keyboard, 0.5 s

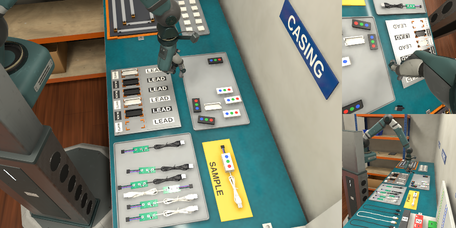R 21 772 730, 44 80 40, -60 60 -53, 0, tips 50 63 107, 20 42 63, 5 44 117. Base. Camera 846, -1 82 57, 100 1 0

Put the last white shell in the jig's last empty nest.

> d1 s1 B 35 -1 -3.9
